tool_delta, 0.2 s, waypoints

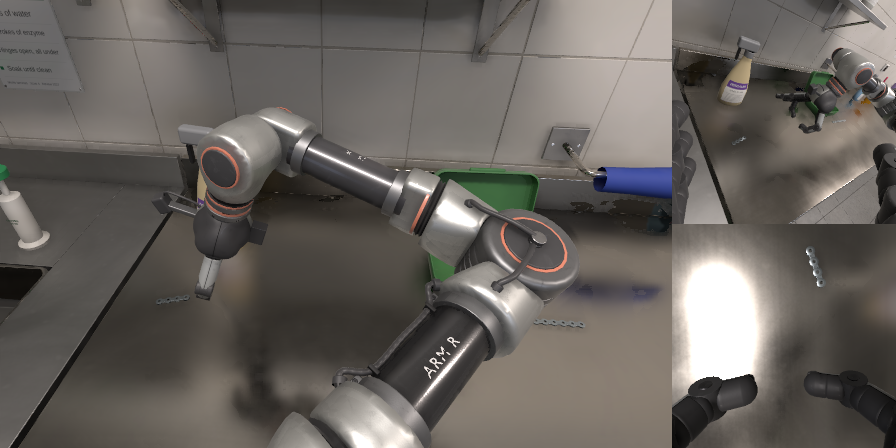R -185 459 444, -32 94 9, 6 -7 100, 29, tips 0 -27 129, 23 100 132, 0 21 131, -23 100 132. L -540 239 277, 72 23 65, 68 -41 -61, 126, tips 0 76 145, 23 -74 147, 0 -74 147, -23 -74 147. Base. Camera 602, 1 63 78, 100 -1 0

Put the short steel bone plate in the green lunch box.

R527518542505488490495t500502499i500503497m500498500r500503497 L500500500500500500500
